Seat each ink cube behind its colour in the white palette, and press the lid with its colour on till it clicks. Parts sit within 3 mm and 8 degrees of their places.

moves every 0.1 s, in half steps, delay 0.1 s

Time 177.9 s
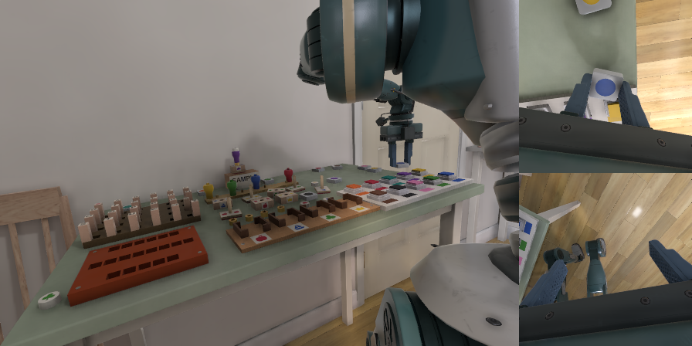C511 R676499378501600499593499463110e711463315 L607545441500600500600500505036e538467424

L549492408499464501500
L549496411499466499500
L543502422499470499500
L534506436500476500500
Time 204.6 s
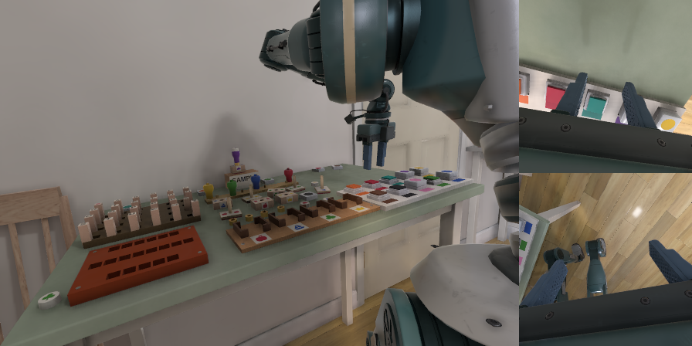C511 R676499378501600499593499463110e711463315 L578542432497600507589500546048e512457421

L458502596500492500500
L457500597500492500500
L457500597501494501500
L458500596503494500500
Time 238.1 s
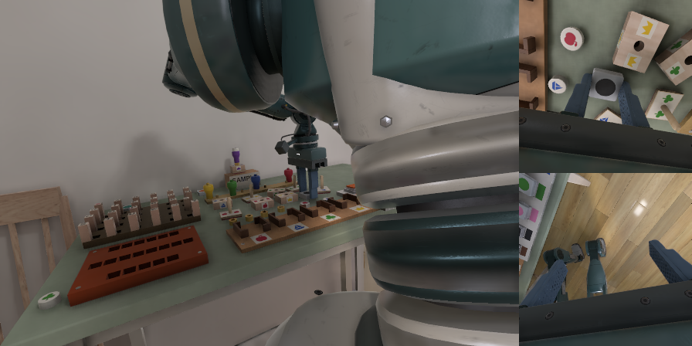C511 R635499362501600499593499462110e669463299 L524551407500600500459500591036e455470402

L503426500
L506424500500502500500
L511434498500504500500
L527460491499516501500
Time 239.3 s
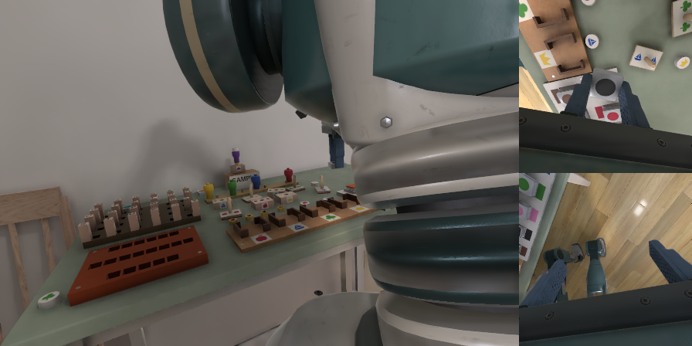C511 R635499362501600499593499463110e669463299 L544533402500600500510500600036e470459405

L544500489500538500500
L544500489500538500500
L544500489500536500500
L546502488500536500500
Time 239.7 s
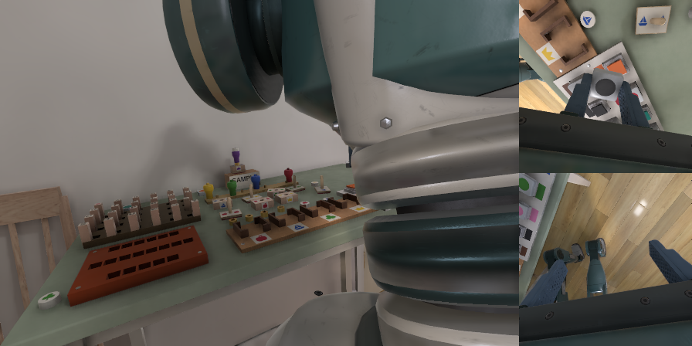C511 R635499362501600499593499462110e669463299 L553533400499600500537500593036e480460407

L546502488500538500500
L546502488500538500500
L544504489500538500500
L544510489501538499500
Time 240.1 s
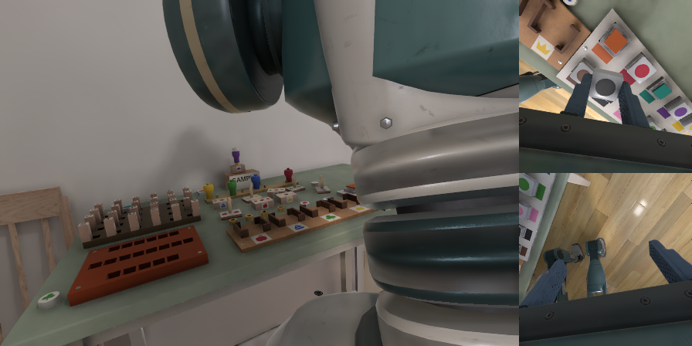C511 R635499362501600499593499462110e669463299 L563533397499600500562501579036e490461408

L543514490500536497500
L540518490499536499500
L537526490500538500500
L530534491500538500500e538514494
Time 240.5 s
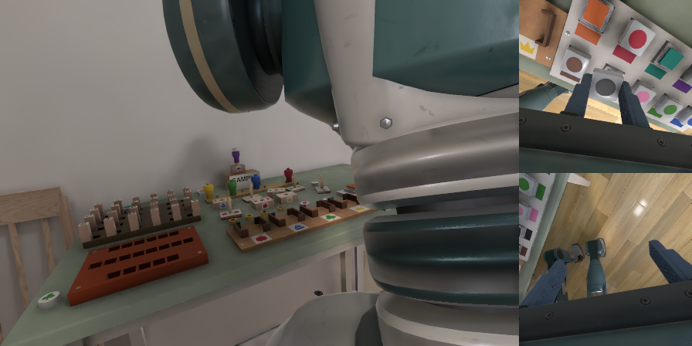C511 R635499362501600499593499462110e669463299 L572537395500600500581501558036e500464407

L523538495500534500500e528514495
L514534498500522500500e517520498
L506528497500510500500
L501516499
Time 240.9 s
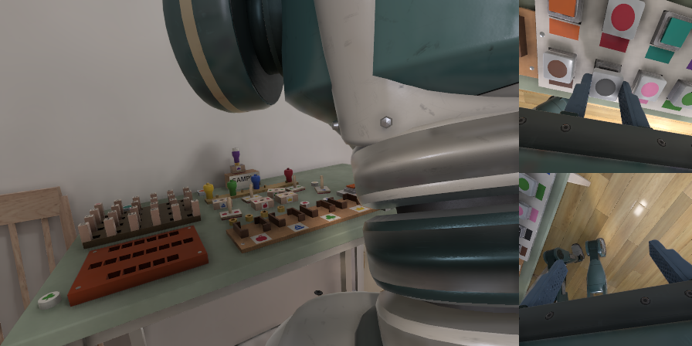C511 R635499362501600499593499463110e669463299 L577544394499600500592501540036e506468406

hold
hold
L499502501
L499506501501500499500
L499510501
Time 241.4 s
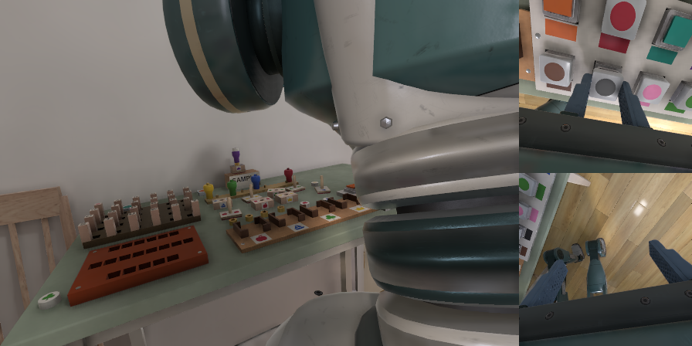C511 R635499362501600499593499462110e669463299 L577546394499600500592501540036e506470406

L500512500
L500514500
L500516500
L500516500
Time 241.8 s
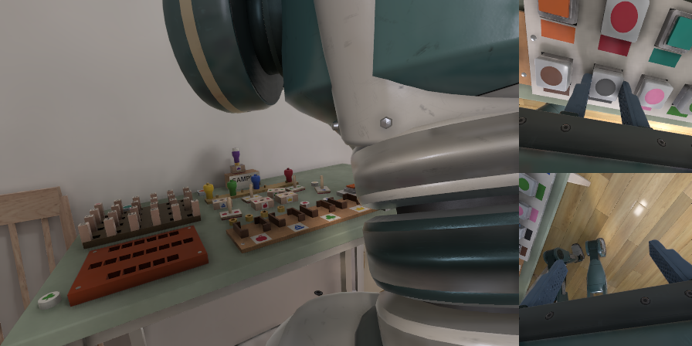C511 R635499362501600499593499462110e669463299 L577548394500600500592500540036e506471406

L500520500
hold
hold
L500512500
L500504500
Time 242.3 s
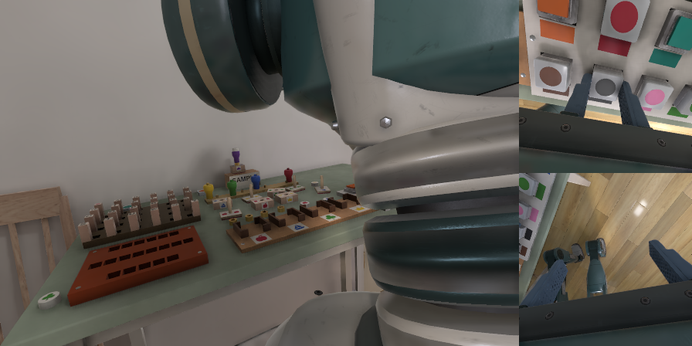C511 R634499362501600499593499463110e669463299 L577548394500600500592500540036e507472406

L500502500
L500500500500500500512
hold
hold
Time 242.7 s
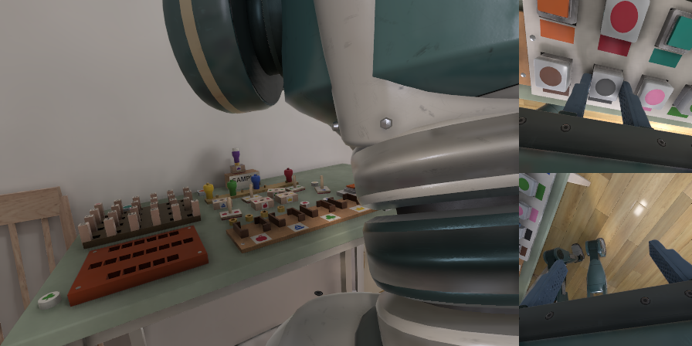C511 R635499362501600499593499462110e669463299 L577548394500600500592500540043e507471406

hold
L500498500
L500488500
L497472500
L490450504
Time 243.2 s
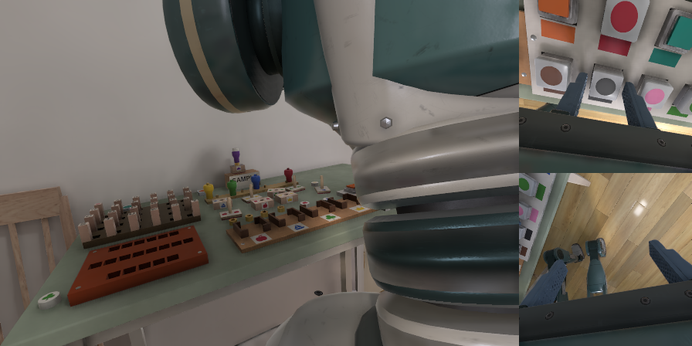C511 R635499362501600499593499462110e669463299 L577547394500600500592500540048e506471406

L476434509
L448436521501500501500
L424448530
L408470536501498501500
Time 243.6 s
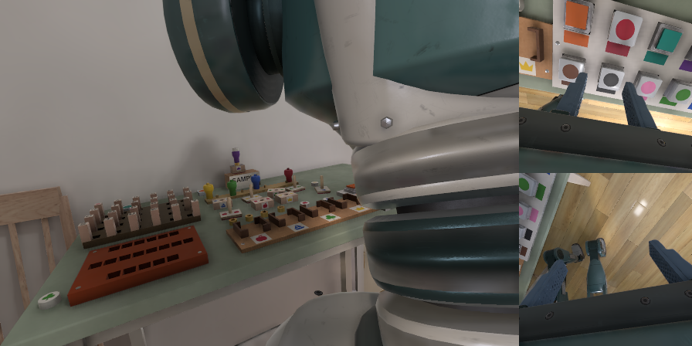C511 R635499362501600499593499462110e669463299 L571535396500600501592500540048e499464407

L402486539e401488499
L401496540e400490492
L401500540501500501500
L399502539
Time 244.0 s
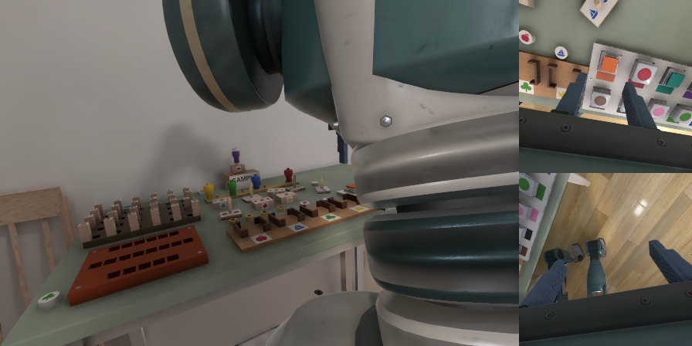C511 R635499362501600499593499462110e669463299 L550531405499600501591500540048e477461407

L399500539503498503500
L399500539
L399500539
L398500540501498501500
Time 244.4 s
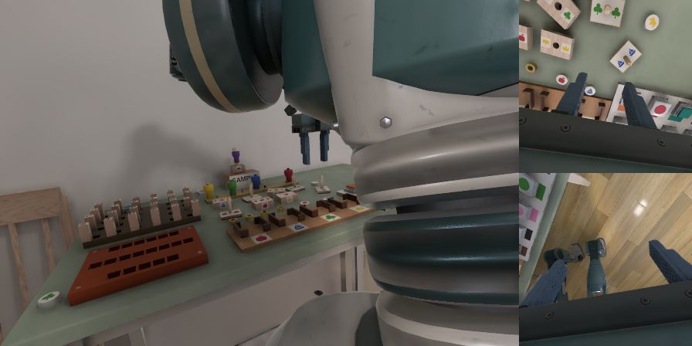C511 R635499362501600499593499462110e669463299 L528531413499600503591500541048e456463401

L399500539e425510455
L399500539e431510452
L399500539503500503500e434512449
L399500542e445516453
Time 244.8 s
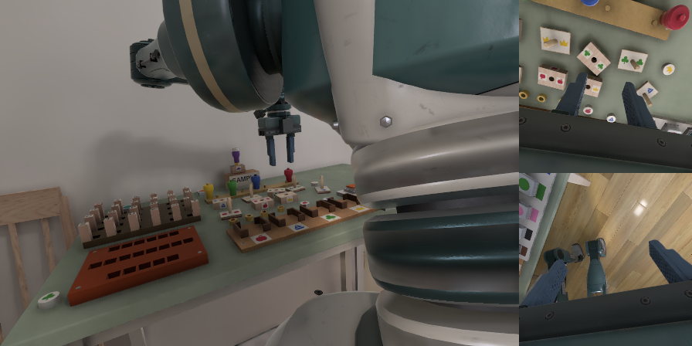C511 R635499362501600499593499462110e669463299 L506531421498600504591500542048e439465391

L401500540501498501500e451514453
L399500539501498501500
L399500539504498502500
L399500539
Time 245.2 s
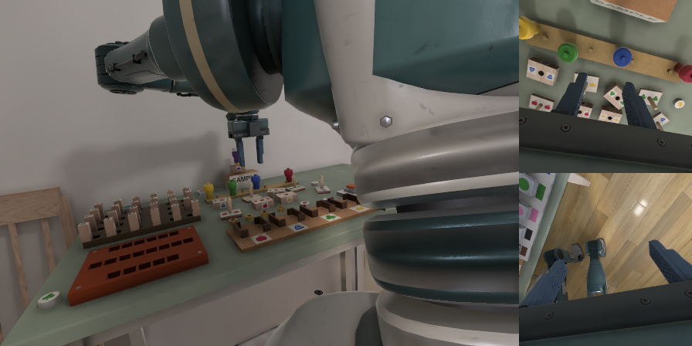C511 R635499362501600499593499462110e669463299 L484531430498600505591500542048e428469381

L399500539
L401500537501500501500
L402502539503498503500
L412518535
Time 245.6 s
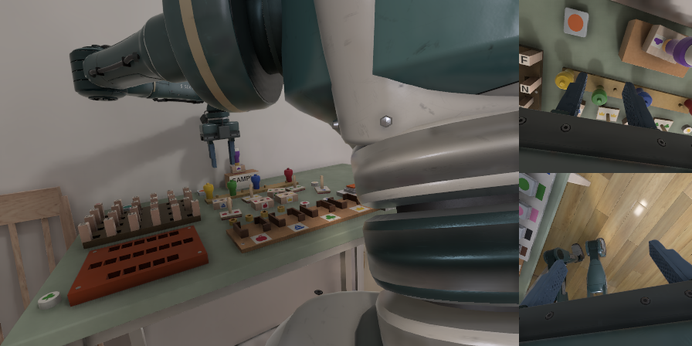C511 R635499362501600499593499462110e669463299 L463531438497600506590500543048e422472373

L428536528
L454554518
L476562509
L490550504503500500500
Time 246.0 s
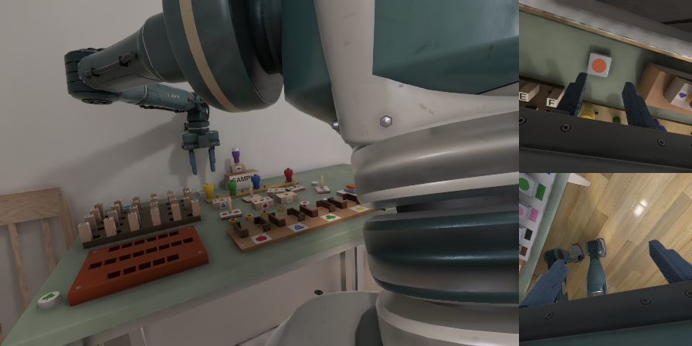C511 R635499362501600499593499462110e669463299 L447538444497600507590500544048e421473372

L499530501
L501514499
hold
hold
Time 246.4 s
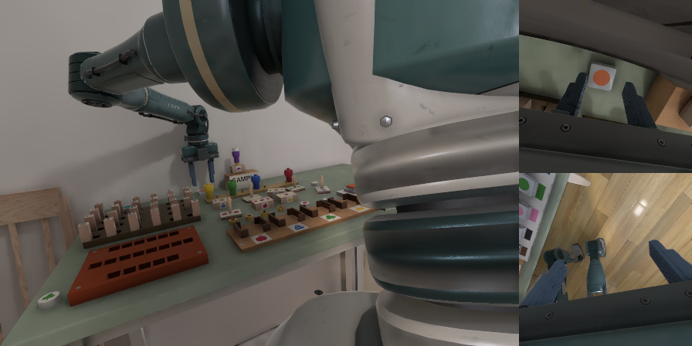C511 R635499362501600499593499462110e669463299 L446546445497600508590500544048e421474373

hold
hold
hold
L501500501
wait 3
L496506496
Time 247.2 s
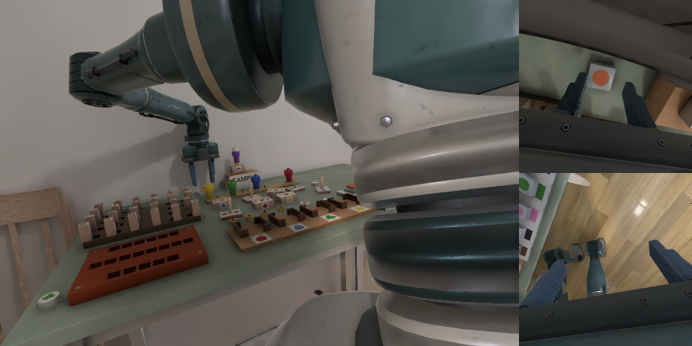C511 R635499362501600499593499462110e669463299 L446546445497600508590500544048e421474373

L493512493
L492518494
L496522498
L500524500
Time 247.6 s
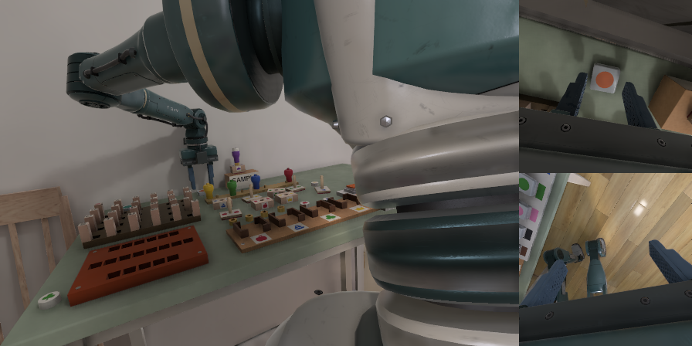C511 R635499362501600499593499463110e669463299 L445549444497600508590500544048e421475372

L500522500
L500516500
L500510500
hold
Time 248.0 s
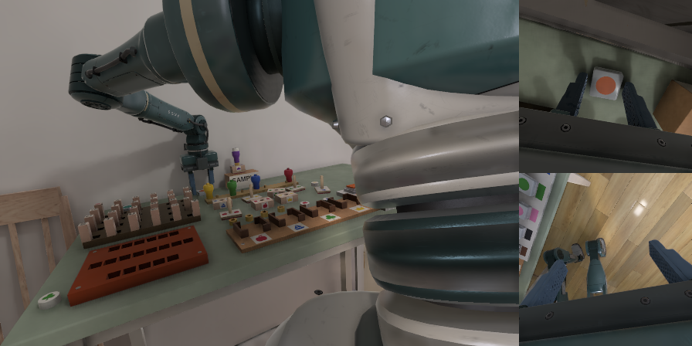C511 R635499362501600499593499462110e669463299 L445553444497600508590500544048e421475373

hold
L500500500500500500478
hold
hold
hold
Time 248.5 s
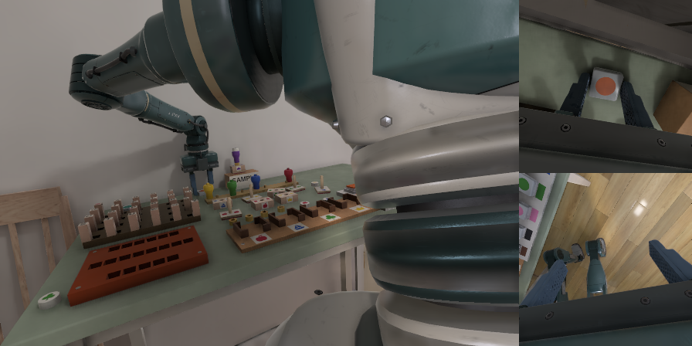C511 R635499362501600499593499462110e669463299 L445553444497600508590500544038e422475373

hold
hold
L500488500
L500470500
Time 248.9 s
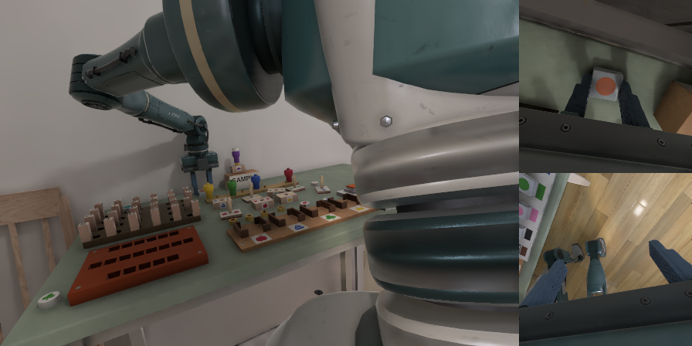C511 R635499362501600499593499462110e669463299 L445553444496600508590500544036e422475373

L504444499
L510424496
L523414492
L542422486
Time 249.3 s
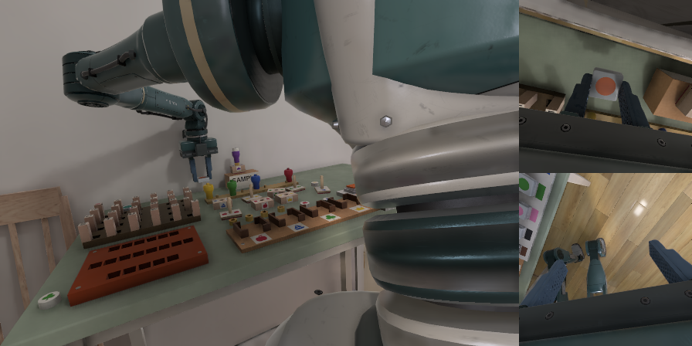C511 R635499362501600499593499462110e669463299 L446539443497600508590499544036e420474371

L566450477499502501500
Re499500501 L587480471e509486516
L599496465e516484523
L603498464
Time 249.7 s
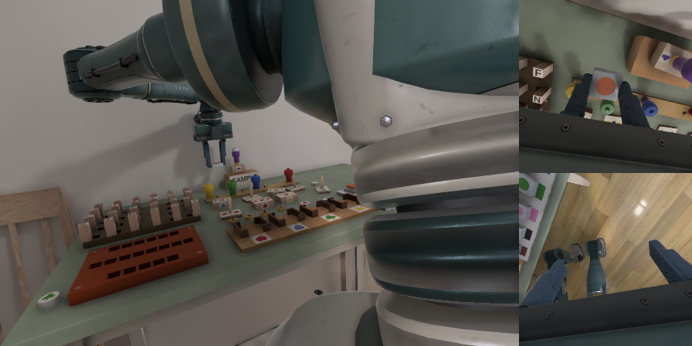C511 R635499362501600499593499462110e669463299 L462530438496600508590500543036e421472372

L605502463499502499500
L605502463
L605502463
L605500463e545478548
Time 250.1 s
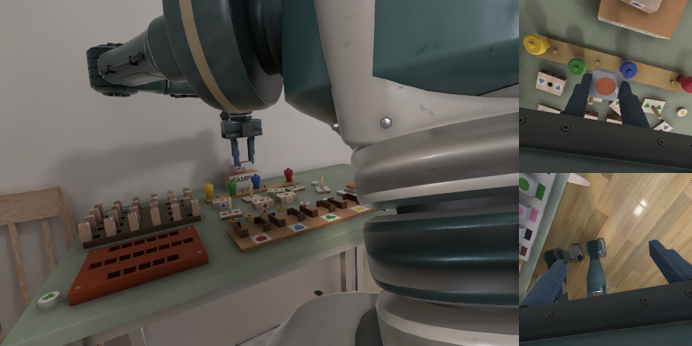C511 R635499362501600499593499462110e669463299 L485530430496600508591501542036e426469380

L603500464e553478552
L605500463500502497500e562480552
L605500463
L603500464500502500500
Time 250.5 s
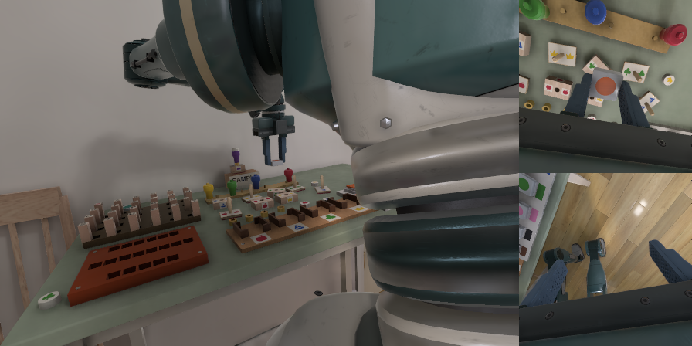C511 R635499362501600499593499462110e669463299 L507531422496600508591500542036e438465391

L605500463
L605500463
L605500463e595484538
L602504463500502497500
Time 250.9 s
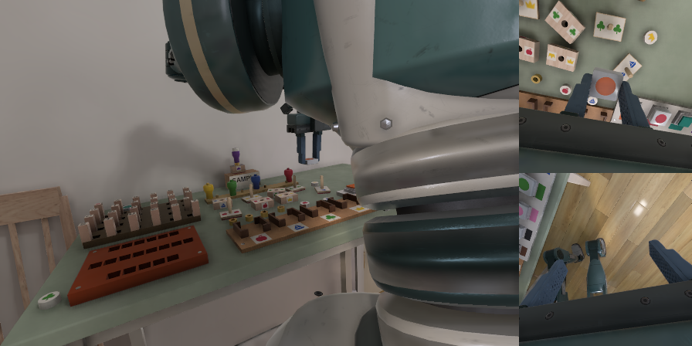C511 R635499362501600499593499462110e669463299 L530530414496600508591501541036e457462402

L599518465
L592534467500502500500
L567550476
L542558486
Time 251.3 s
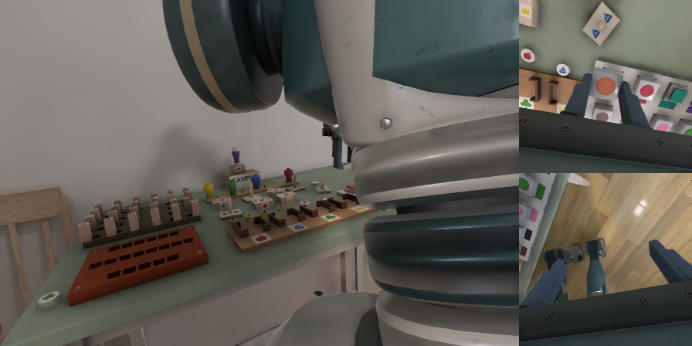C511 R635499362501600499593499462110e669463299 L550536406496600508592501540036e478462407

L519550494
L506532497
L500514500
hold
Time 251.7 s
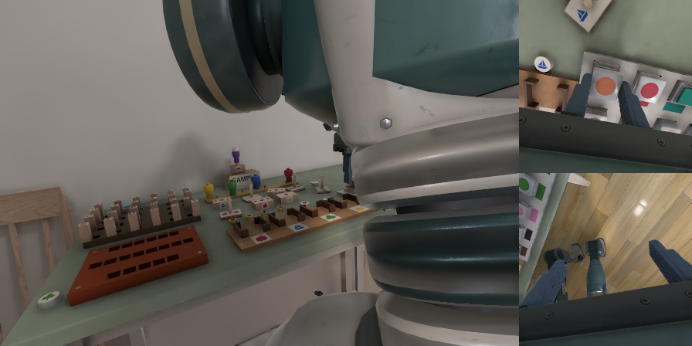C511 R635499362501600499593499463110e669463299 L554545405496600508592500540036e486468409

hold
L500500500
hold
L500504500
L499508499
L499510499
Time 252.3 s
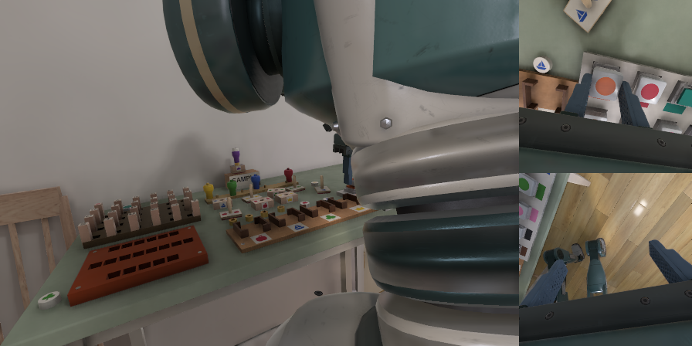C511 R635499362501600499593499462110e669463299 L554545405496600508592500540036e486468409

L499512499
L499514501
L499516501
L500516500
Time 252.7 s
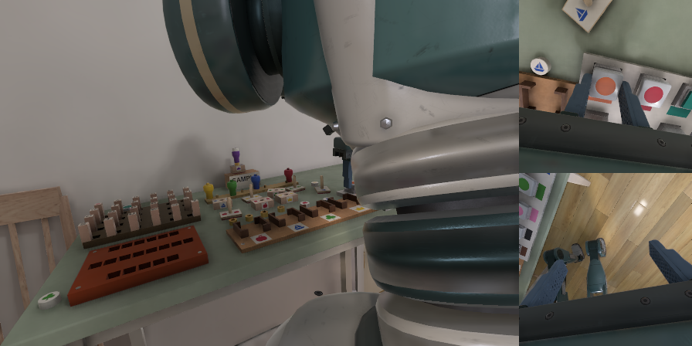C511 R635499362501600499593499462110e669463299 L554548405496600508592500540036e486470409

L500520500e506504500
hold
hold
L500512500
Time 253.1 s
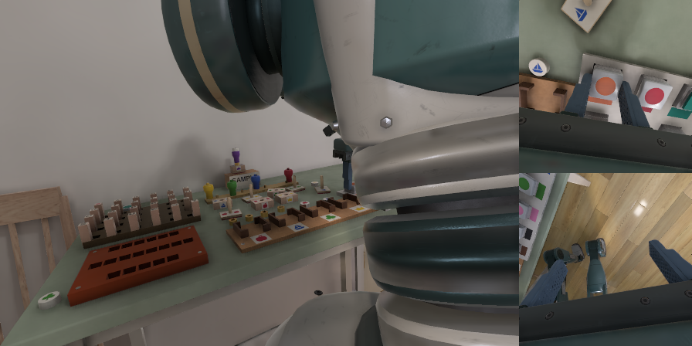C511 R634499362501600499593499463110e669463299 L554548405496600509592500540036e486469409

L500504500
L500502500
L500500500499500499512
hold
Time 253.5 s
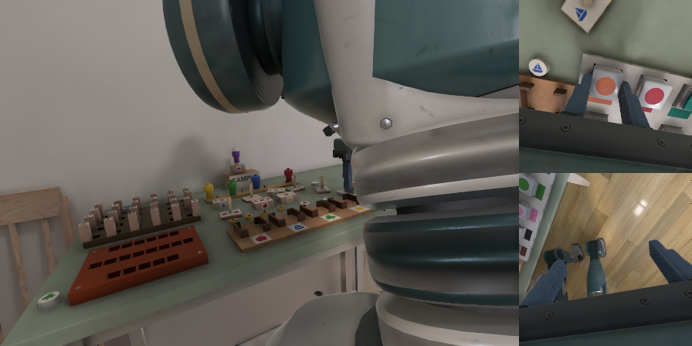C511 R635499362501600499593499462110e669463299 L554548405496600508592500540036e486469409

hold
hold
L500498500
L500488500
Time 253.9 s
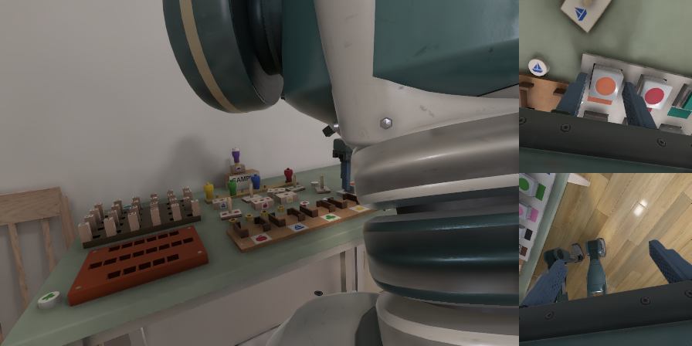C511 R635499362501600499593499462110e669463299 L554548405497600508592500540048e486469409

L499472501
L493448501
L484430501
L462434503
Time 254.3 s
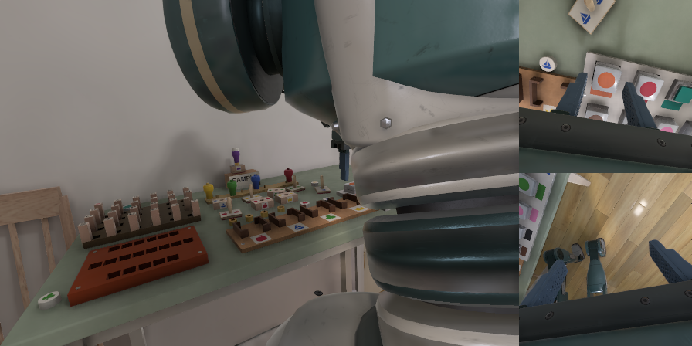C511 R635499362501600499593499463110e669463299 L553540405497600508592500540048e484466408

L438450506499498501500
L413472510497496500500
L399492509e396496473
L392500510497498500500e392500463
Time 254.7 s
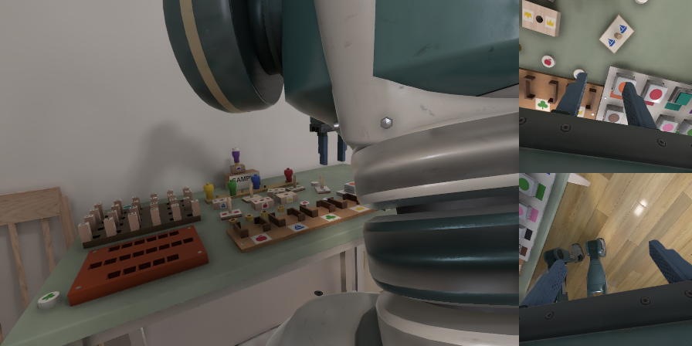C511 R635499362500600499593499462110e669463299 L538531407497600507591500541048e469461406

L392500510499496499500
L394502509
L393500512499498501500
L393500512497496503500
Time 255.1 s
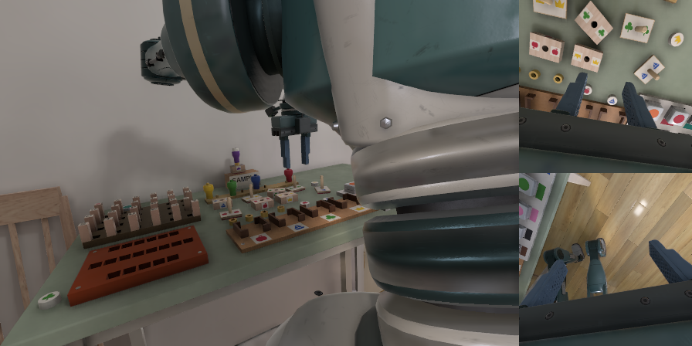C511 R635499362501600499593499462110e669463299 L515531409498600506590499543048e445463396

L392500510499496501500
L392500510
L392500510497498500500
L392500510497496500500
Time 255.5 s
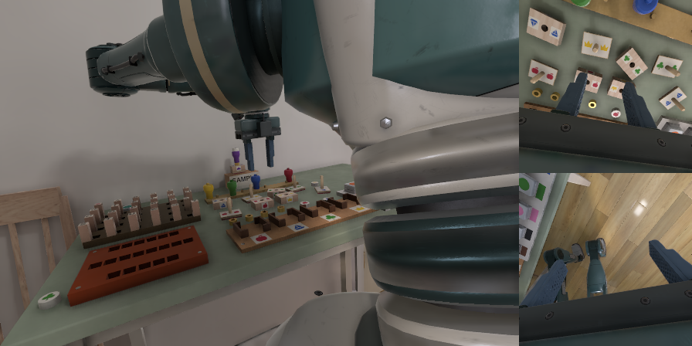C511 R635499362501600499593499462110e669463299 L491531411498600505589499545048e426470379

L392500510
L392500510499496501500
L392500510
L393500512499498499500e480530434
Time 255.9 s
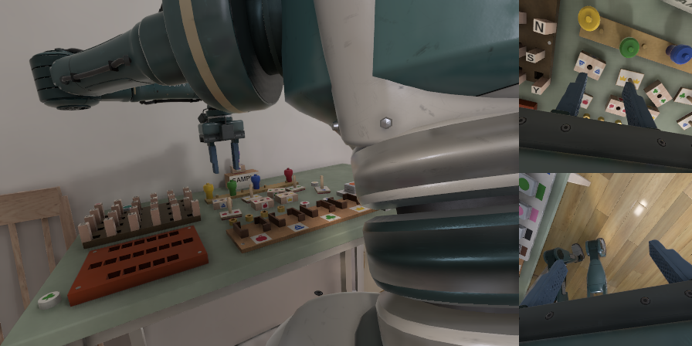C511 R635499362501600499593499462110e669463299 L468531413499600503588500547048e415476361

L392500510499498499500
L394502509499496501500
L394502509
L392500510499498501500
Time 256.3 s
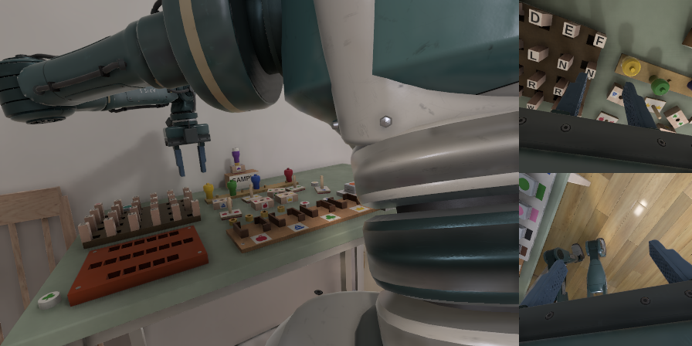C511 R635499362501600499593499462110e669463299 L444531415499600502587500549048e412481348

L392500510497498500500e497508479
L395500510500496500500e499510487
L395498510500496500500e500506497
L394500509e500498503
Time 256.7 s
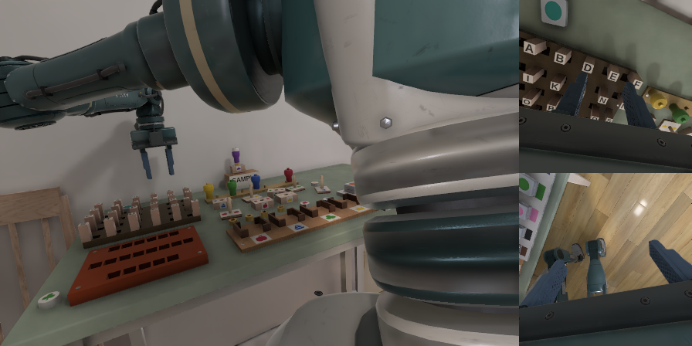C511 R635499362501600499593499462110e669463299 L421531417500600501586499551048e411483343

L398502510499498501500e501494510
L413510510e502496514
L430518507
L459522506
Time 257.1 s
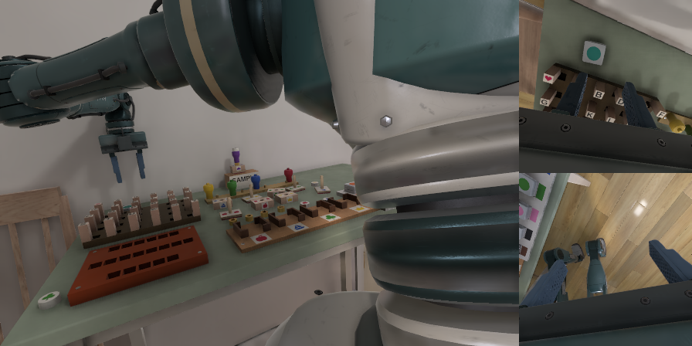C511 R635499362501600499593499462110e669463299 L401533419501600500585500552048e411483345

L481520504
L497512503
hold
hold
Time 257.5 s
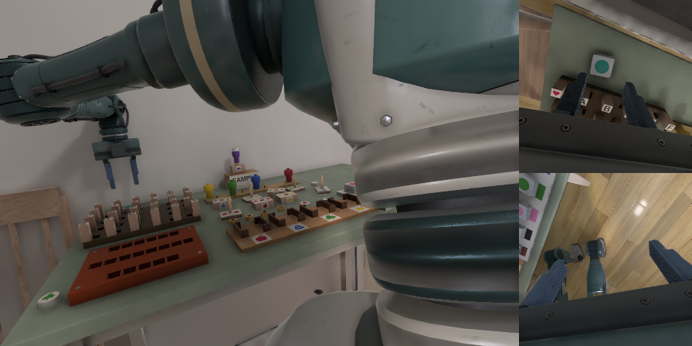C511 R635499362501600499593499462110e669463299 L397536419500600500585500552048e411482346

L500500500
L499502499
L496504496
L492510494
L493524495
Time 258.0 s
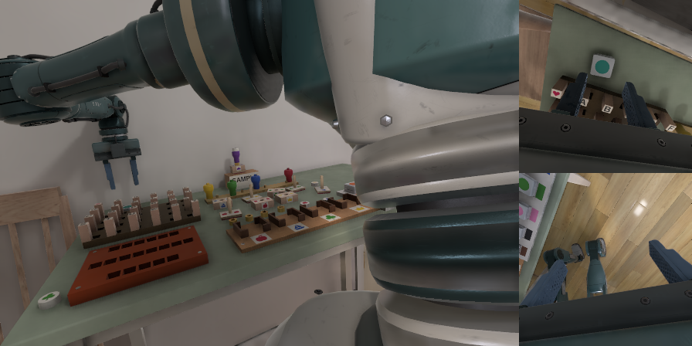C511 R635499362501600499593499462110e669463299 L396536419500600500585500552048e411482346

L497538497
L499546499
L500548500500498500500
L500546500
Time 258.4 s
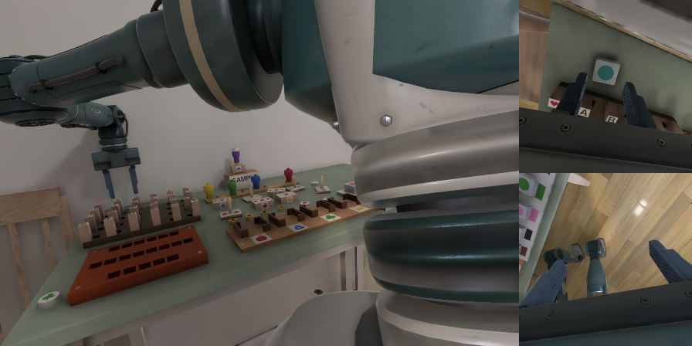C511 R635499362501600499593499462110e669463299 L395544418500600500585500552048e411482345

L500540500e501506507
L500528500
L499516501
L500508500
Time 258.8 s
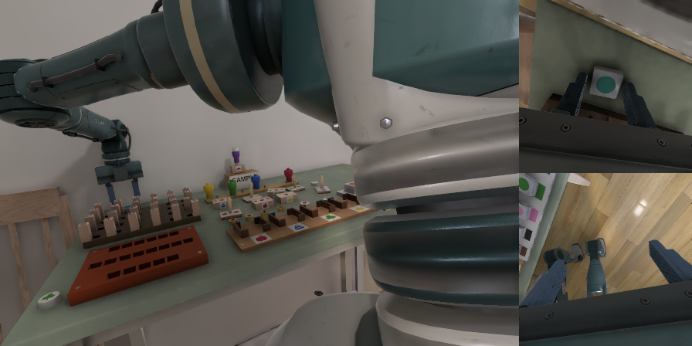C511 R635499362501600499593499462110e669463299 L396553418500600500585500553048e411483347

hold
hold
L500498500500500500479
hold
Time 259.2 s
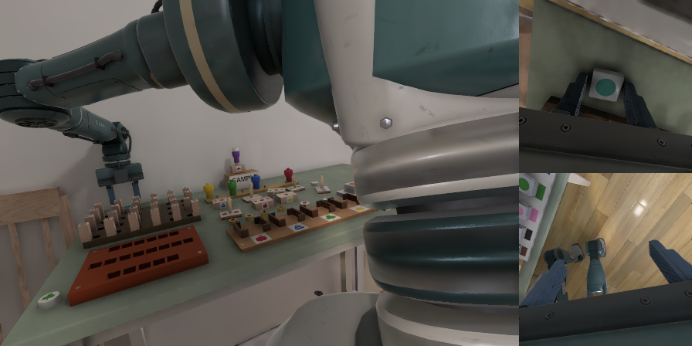C511 R635499362501600499593499462110e669463299 L396554418500600500585500553048e411483347

L500500500
hold
hold
hold
L500490500
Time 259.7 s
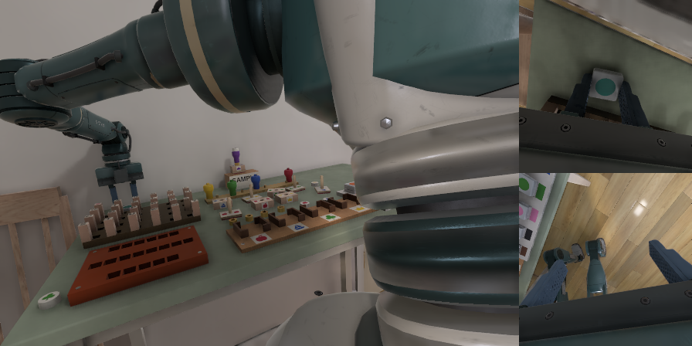C511 R635499362501600499593499462110e669463299 L395553418500600500585500553036e411483347

L500474500
L500448500
L501428499
L504422499
